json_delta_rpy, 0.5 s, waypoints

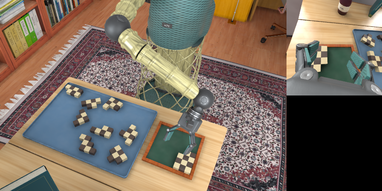R 841 270 102, 64 -22 -74, -32 -95 0, 93. Camera 1443 337 1057, -63 -24 -74, -37 93 2

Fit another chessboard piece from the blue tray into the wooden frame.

{"arm": {"position": {"x": -13.6, "y": -107.1, "z": 0.9}, "rotation": {"roll": -0.4, "pitch": -0.1, "yaw": -35.1}}}
